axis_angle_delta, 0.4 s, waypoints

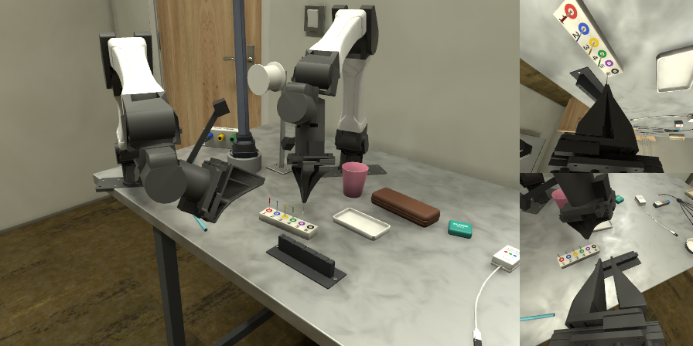R 434 -17 163, -16 86 -49, 91 32 25, 15. L 356 91 80, 37 -5 -93, 1 100 -5, 0. Camera 1060 -93 453, -91 12 -40, 13 99 0

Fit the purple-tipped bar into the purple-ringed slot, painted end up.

right position: 0.0 0.0 0.0; rotation: -0.28 0.96 -0.02 0.1
left position: -0.9 0.2 -1.2; rotation: 0.82 0.41 -0.41 2.8
